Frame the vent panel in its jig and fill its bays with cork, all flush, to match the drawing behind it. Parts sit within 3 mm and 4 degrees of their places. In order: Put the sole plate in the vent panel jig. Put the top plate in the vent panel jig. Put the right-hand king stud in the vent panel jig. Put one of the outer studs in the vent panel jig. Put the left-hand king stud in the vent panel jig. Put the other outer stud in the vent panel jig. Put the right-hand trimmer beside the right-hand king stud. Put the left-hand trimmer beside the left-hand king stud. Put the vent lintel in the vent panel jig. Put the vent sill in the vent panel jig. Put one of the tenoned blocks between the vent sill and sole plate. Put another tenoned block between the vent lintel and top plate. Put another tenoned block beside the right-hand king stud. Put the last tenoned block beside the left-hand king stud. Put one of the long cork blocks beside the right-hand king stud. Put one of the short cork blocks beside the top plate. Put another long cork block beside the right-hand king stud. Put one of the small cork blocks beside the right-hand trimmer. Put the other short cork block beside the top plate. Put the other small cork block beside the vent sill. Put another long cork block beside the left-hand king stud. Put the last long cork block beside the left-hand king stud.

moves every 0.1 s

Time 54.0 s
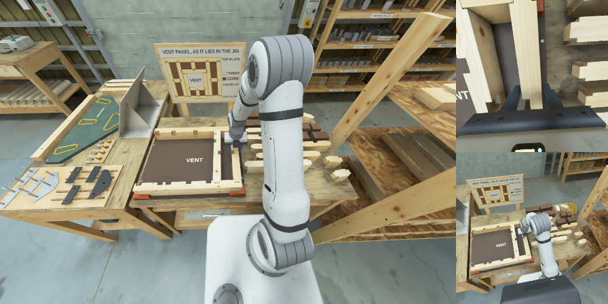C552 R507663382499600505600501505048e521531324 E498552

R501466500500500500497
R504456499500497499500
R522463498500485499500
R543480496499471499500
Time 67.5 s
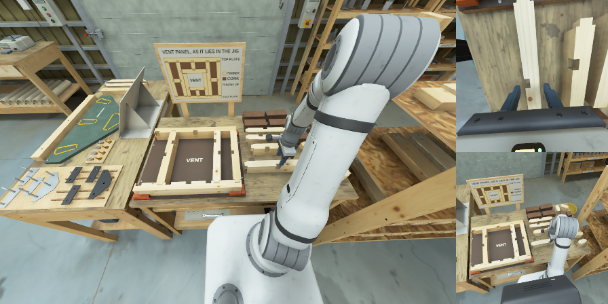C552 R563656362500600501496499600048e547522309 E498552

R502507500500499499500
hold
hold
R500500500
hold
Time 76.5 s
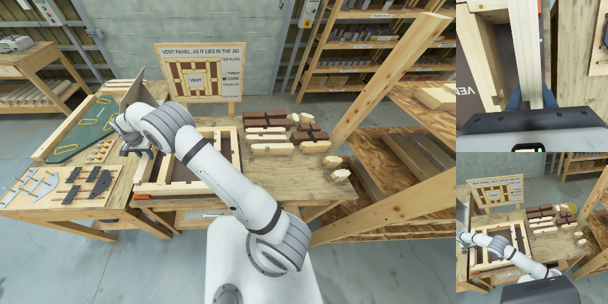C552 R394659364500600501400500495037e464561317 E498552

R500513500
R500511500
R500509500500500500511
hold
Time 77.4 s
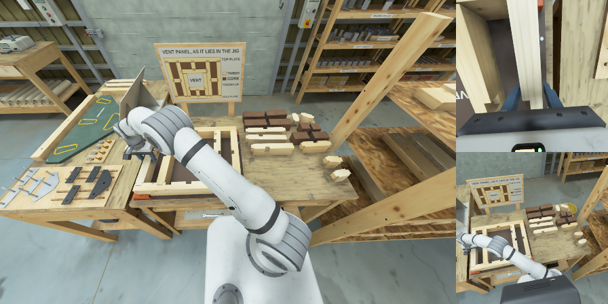C552 R394664364500600501400500495048e463564318 E498552

R500483500
R500468500
R504459501500501500500
R520463505500506500500
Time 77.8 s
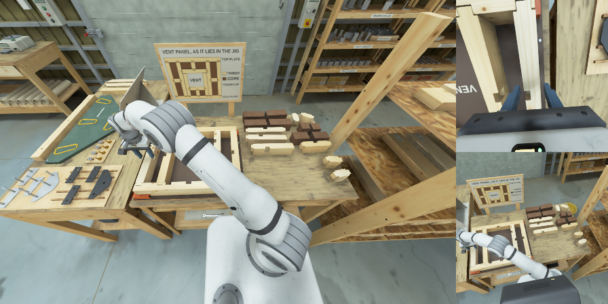C552 R394653365499600501400499496048e465559316 E498552

R539477510500511500500
R551490513500515500500
R554497514500516500500
R555500513499516500500
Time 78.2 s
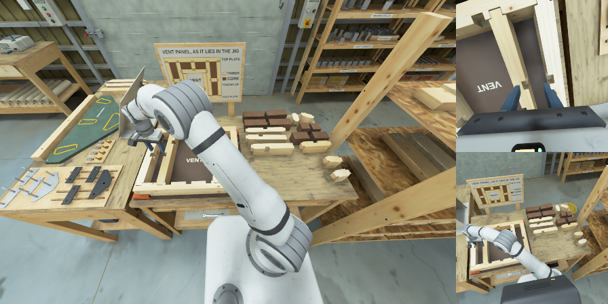C552 R412647370499600501401499514048e477547317 E498552

R555501514499515500500
R555500514500515499500
R555501514500516499500
R555500514500516499500
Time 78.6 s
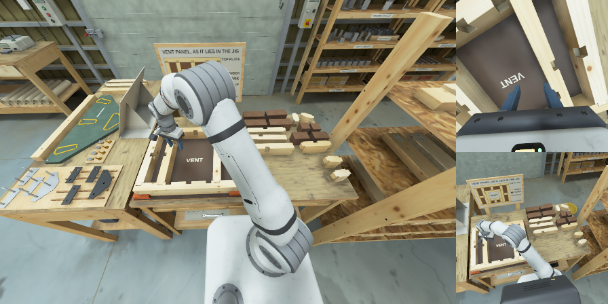C552 R432648375499600501405499533048e488539318 E498552

R555501514500515500500
R555501514500515500500
R555501514500516499500
R555500514500516499500
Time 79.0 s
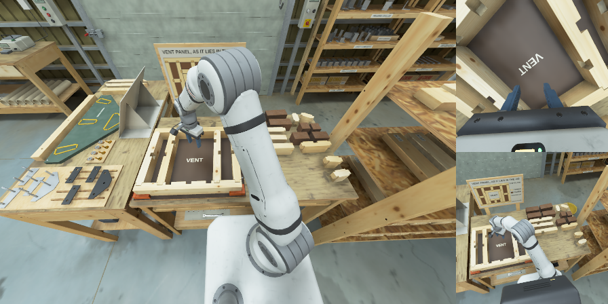C552 R457648382499600500417499555048e500535320 E498552

R555501514500515499500
R555501514500515500500
R555501515500516500500
R554501514500516499500
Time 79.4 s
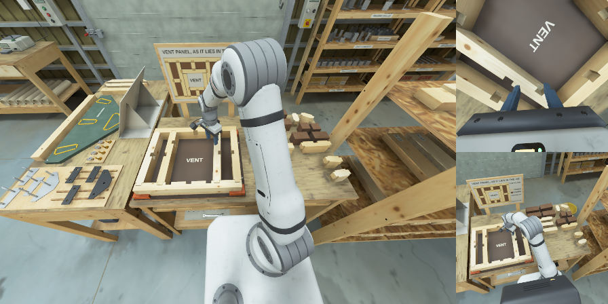C552 R479649388499600500431499572048e510532322 E498552

R554501514500516499500
R555501514500515499500
R555501514500515500500
R555501514500516500500
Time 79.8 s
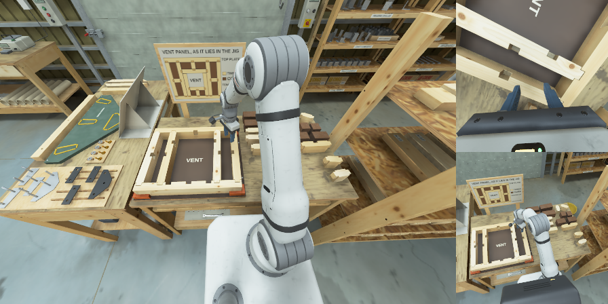C552 R501650394499600500448499585048e520531325 E498552

R554501514500516499500
R555501515500515499500
R555501515501515499500
R555501514501516500500
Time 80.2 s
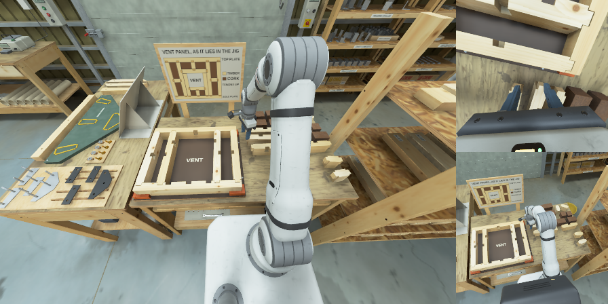C552 R524650400500600501468499595048e530533328 E498552

R554501513500516500500
R554502514500516499500
R553504514500515499500
R545510512500513499500
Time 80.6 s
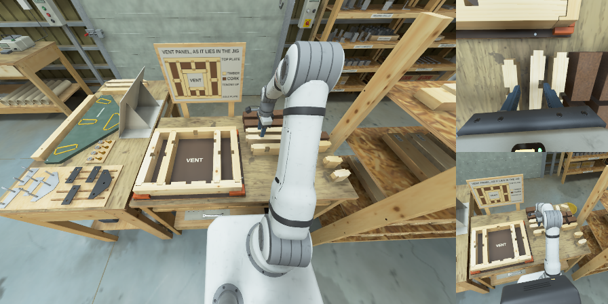C552 R545651406500600501490499599048e540536332 E498552

R535515509500510500500
R520516505
R509513502500502500500
R502507500
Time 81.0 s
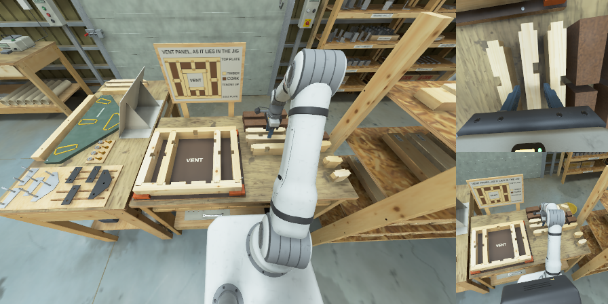C552 R555657409499600500499500600048e545540337 E498552

hold
hold
hold
hold
R500507500500501499500
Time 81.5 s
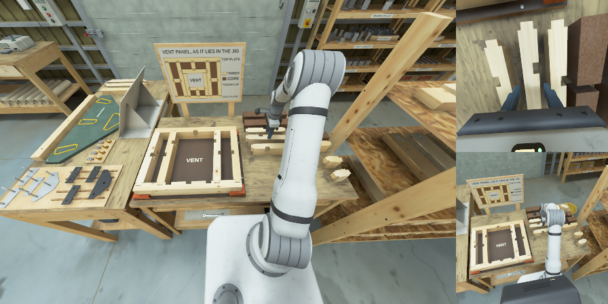C552 R556657409500600500499500600048e545541337 E498552

R499515500
R499520500
R500518501
R500510500
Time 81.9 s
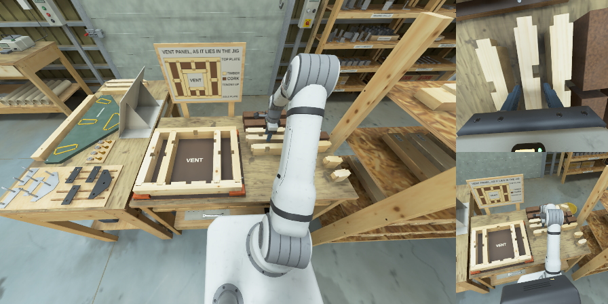C552 R555664409500600500500500600048e545544340 E498552

R500504500
hold
R500500499501500500478
hold
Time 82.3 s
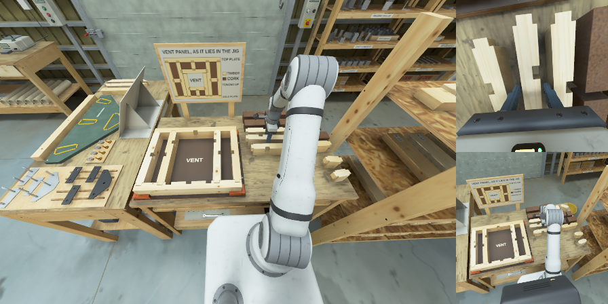C552 R555665409501600500500500600048e545544341 E498552

R500499499500500500500
R500499500
hold
hold
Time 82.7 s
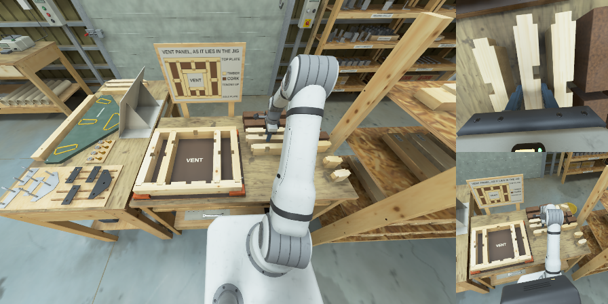C552 R555665409500600501500499600037e545544341 E498552

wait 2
R500492500
R500483500
R500467500
R499454499500499500500
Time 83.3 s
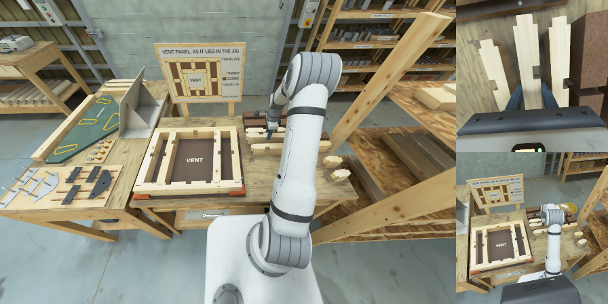C552 R555659409500600501500499600037e545541338 E498552

R494446497500496500500
R486448493500492500500
R472462485500485500500
R460477478500478500500
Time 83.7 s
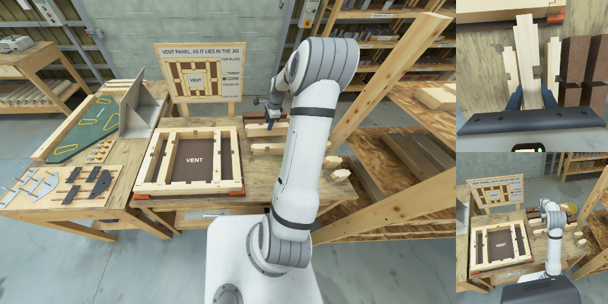C552 R550640406501600501489499599037e541532327 E498552

R452490473500473500500
R449496472500472500500
R449499471499471501500
R449499472499471501500
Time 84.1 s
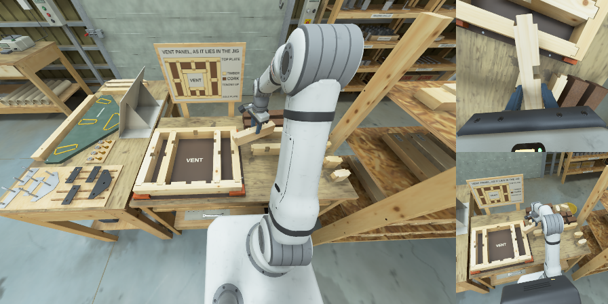C552 R530637394501600501452499588037e533526318 E498552

R450499472500472500500
R449499472500472500500
R449499472500472501500
R450499472499472501500
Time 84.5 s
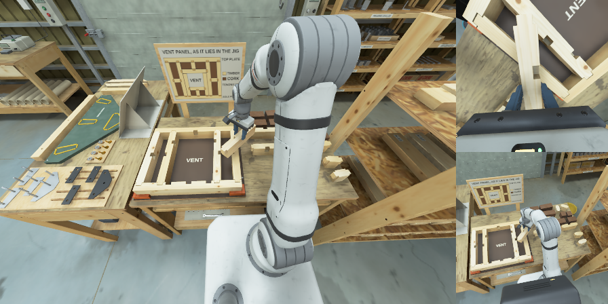C552 R509637383500600501421499562037e526522310 E498552

R450500472500472500500
R449499472500471500500
R449500472500471501500
R451500473500472501500
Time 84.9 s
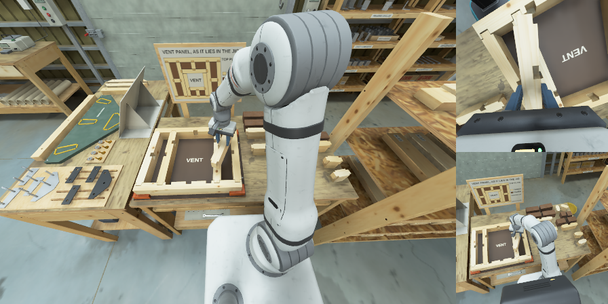C552 R489637371500600501403500526037e519521305 E498552

R456504476500476500500
R464507480500480500500
R477510488499487501500
R489510494499494501500
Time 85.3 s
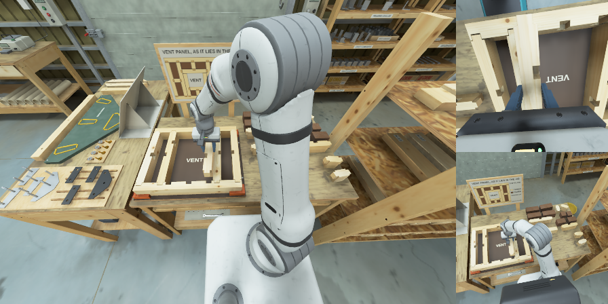C552 R475640363500600501400500497037e513521303 E498552

R496506498
hold
hold
hold
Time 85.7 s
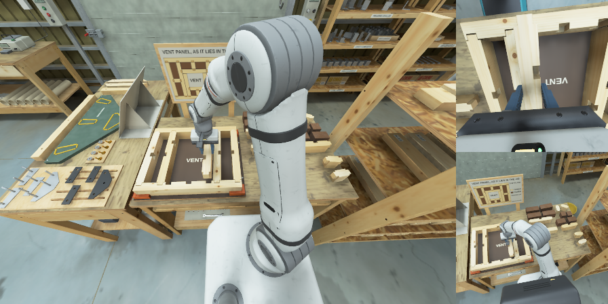C552 R473642362499600501400499496037e512522304 E498552

hold
R500504501501499500500
R500508501
R500509500
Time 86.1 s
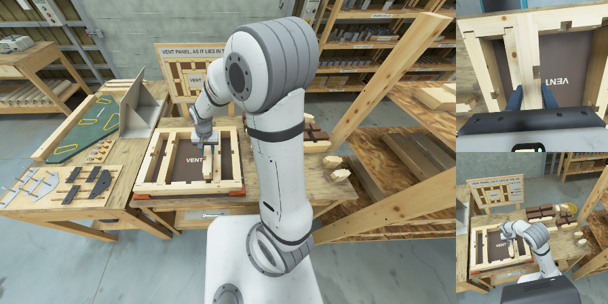C552 R473644363499600502400499495037e511522305 E498552

R500508500
R500507500
R500507500
hold
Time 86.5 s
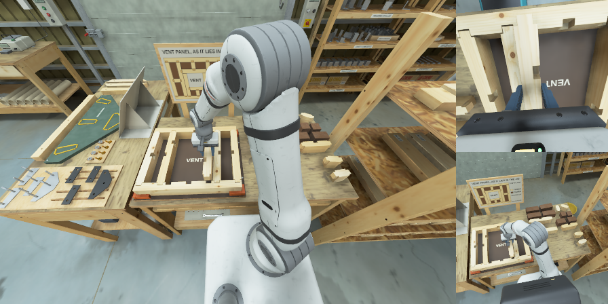C552 R473647363499600501400499495037e510524306 E498552

hold
hold
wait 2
R501505499
R502511498
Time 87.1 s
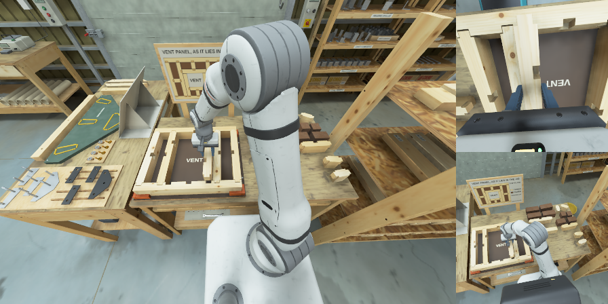C552 R473648363499600502400499495037e510524307 E498552

R502515498
R501514499
R501513500
R501512500
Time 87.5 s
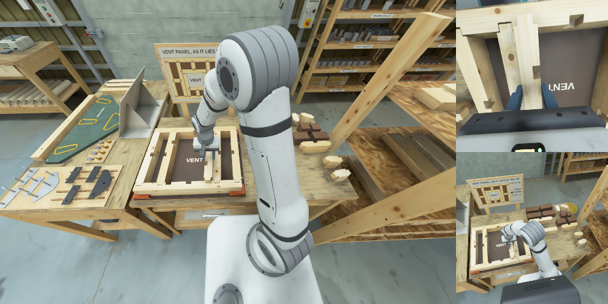C552 R474653362499600501400499495037e508526310 E498552

R500511500
R500509499500500500511
R500505499
hold
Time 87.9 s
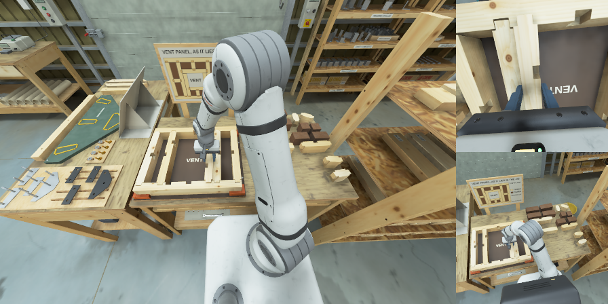C552 R474658362499600502400499495042e506527312 E498552

hold
hold
R500500500
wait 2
R502493501500501500500
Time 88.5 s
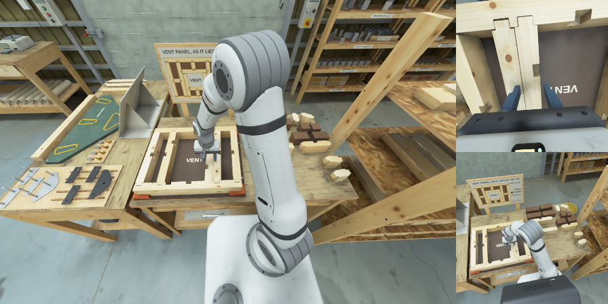C552 R474658362499600501400499495048e506527312 E498552

R507485502500504500500
R522481507500511500500
R539483512500520500500
R551490516500526500500
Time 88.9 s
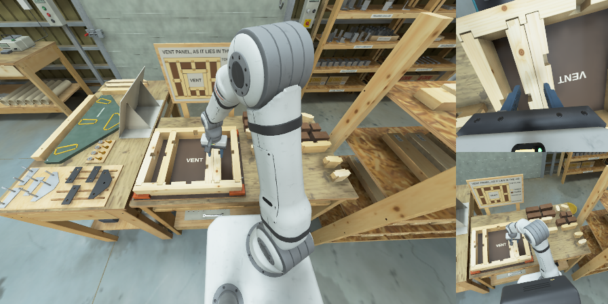C552 R482652365499600502401499510048e513524310 E498552

R555496518500528500500
R556499518499529500500
R557500518499530500500
R558500518500530499500
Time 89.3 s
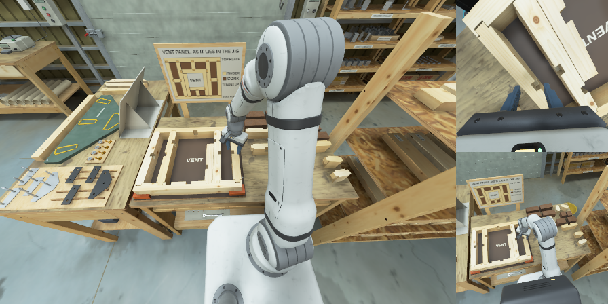C552 R507651373499600501415499553048e522524312 E498552

R558500518500529499500
R557500519500529499500
R557500519500529499500
R557500519500529499500
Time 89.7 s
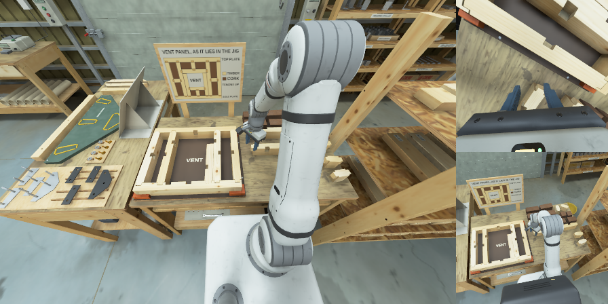C552 R530651381499600501443499582048e532525316 E498552

R558500519500529499500
R558501518500529499500
R556503518500529499500
R548508516500525500500
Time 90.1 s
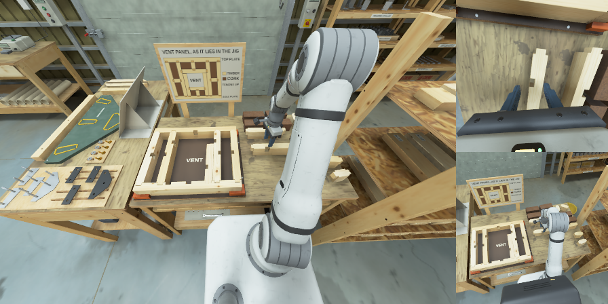C552 R553651389500600500480500598048e542528321 E498552

R539514513500520500500
R524517508500512499500
R511514503501506499500
R502508500
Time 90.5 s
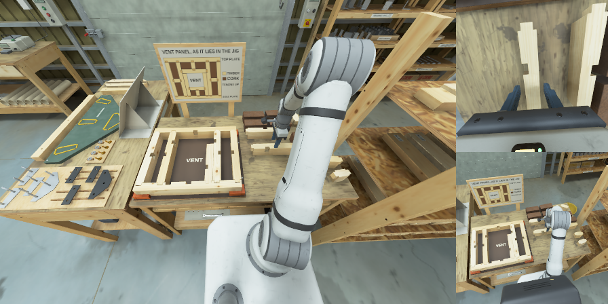C552 R562657391500600501496499600048e548533327 E498552

hold
hold
hold
hold
R500507500
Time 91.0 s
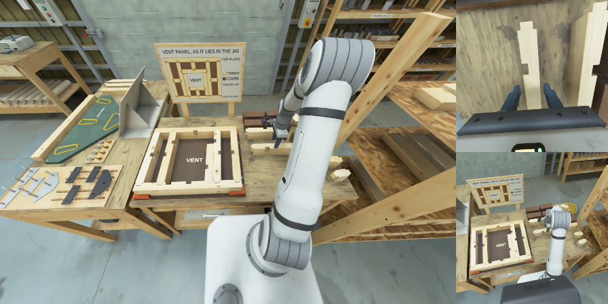C552 R562658391500600501496499600048e548533327 E498552

R500515501499500500500
R500520500
R500517501
R500511499
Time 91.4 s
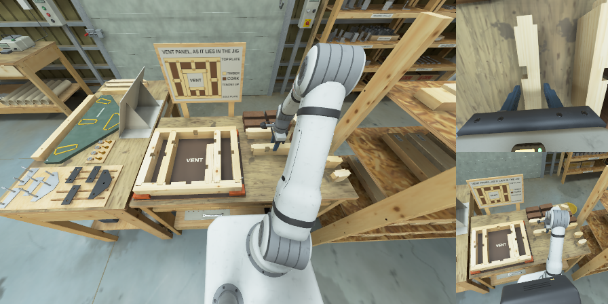C552 R562665392500600500496500600048e549536331 E498552

hold
hold
R500499500500500500478
hold
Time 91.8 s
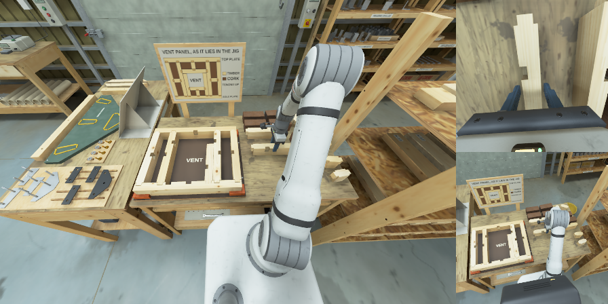C552 R562665392500600500496500600046e549537332 E498552

hold
hold
hold
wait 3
R500493500
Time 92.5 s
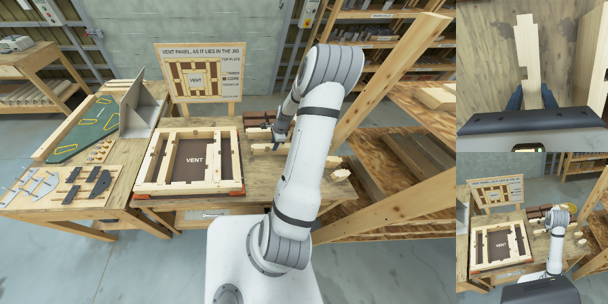C552 R562665392500600500496500600037e549537332 E498552

R500484500
R500468500
R499455500
R494448499500498500500
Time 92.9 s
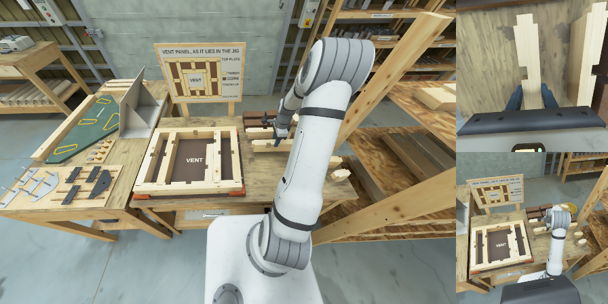C552 R562654391500600500496500600037e547532326 E498552

R487449497500495500500
R471460494500490500500
R457474491500486500500
R448489488500483500500
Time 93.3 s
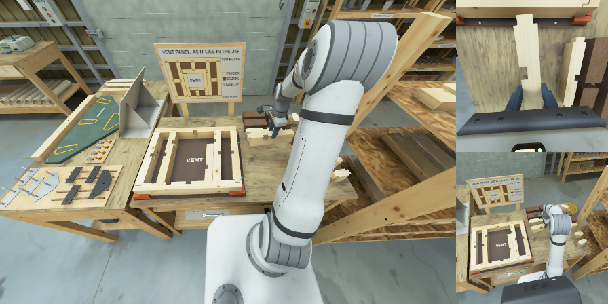C552 R551638389500600500483500599037e541524315 E498552

R446496488500482500500
R445499488500481500500
R445499488500481501500
R445499487500481501500
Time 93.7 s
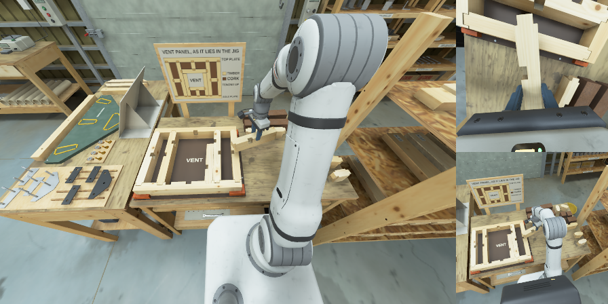C552 R529637384501600501458500591037e533522310 E498552

R445499487500481501500
R445500488500481500500
R445500488500481500500
R445500488500482501500
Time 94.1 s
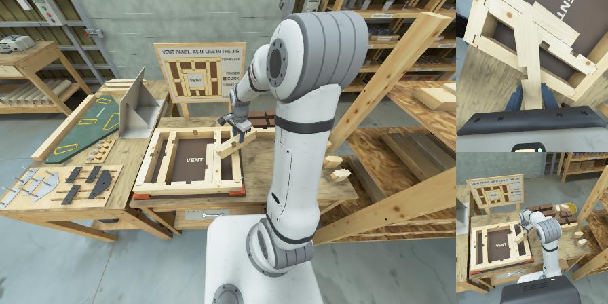C552 R507637379501600501436500577037e525521308 E498552

R445500487499482501500
R444500488499481501500
R444500488500481500500
R445499488500481500500
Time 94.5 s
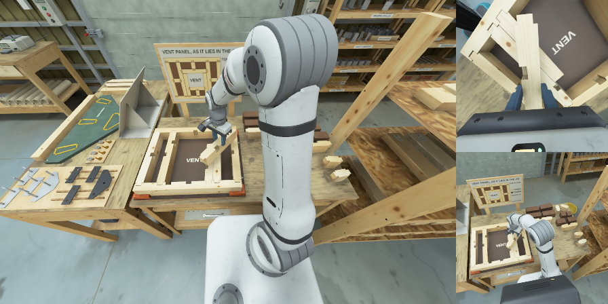C552 R487637374500600500420500560037e516522307 E498552

R445499488500481501500
R445500489500481501500
R445500488500482501500
R444500488500482500500
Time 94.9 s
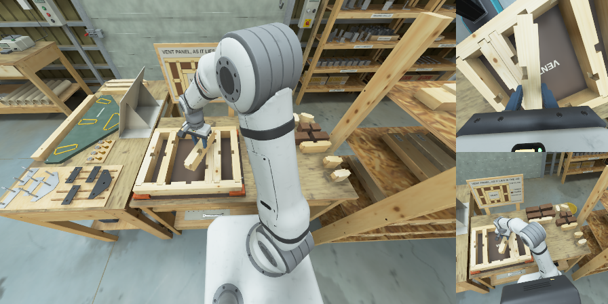C552 R462637368500600500406500534037e507525307 E498552

R444500488500481501500
R445500489500481501500
R447501488500482501500
R453504489500485500500
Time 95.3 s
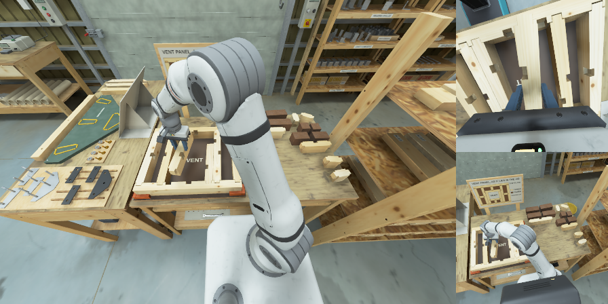C552 R443637364500600500401500511037e496529307 E498552

R461507491500487500500
R476509495500492501500
R488509498500496501500
hold
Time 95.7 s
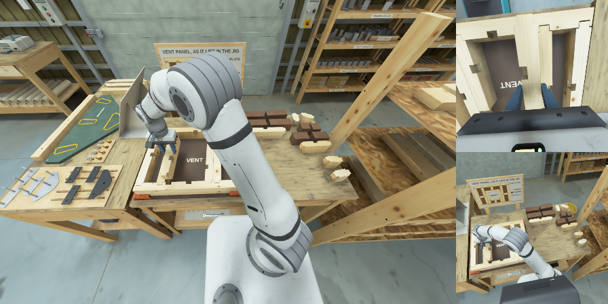C552 R429641360500600501400500496037e489534309 E498552

R499501500
R500499500500500500500
hold
hold
R500503499
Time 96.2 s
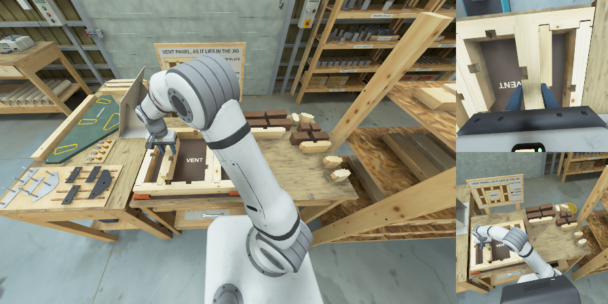C552 R428642360500600500400500495037e488534309 E498552

R501507499
R500509499
R500508500
R500507500
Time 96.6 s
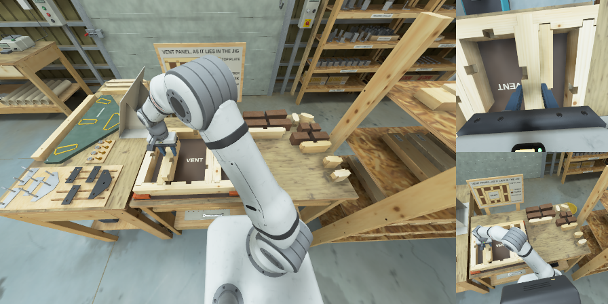C552 R428645360500600500400500495037e487535310 E498552

R501506500
R500504500
hold
hold
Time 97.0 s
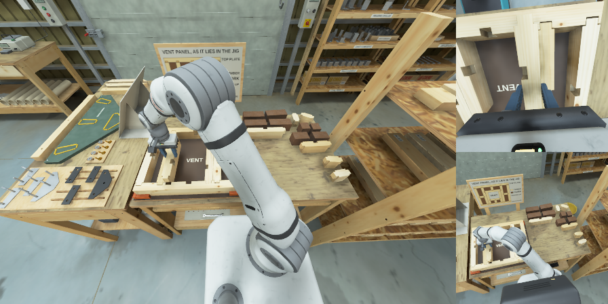C552 R428647360500600500400500495037e486536310 E498552

R500498500
hold
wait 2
R500505499
R499511499500500501500
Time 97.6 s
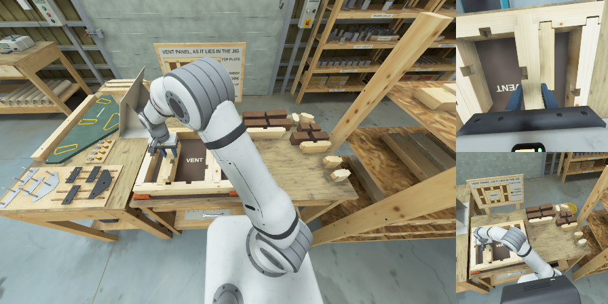C552 R428648360500600500400500495037e486536311 E498552

R499515499
R500514499
R500513499
R500513499
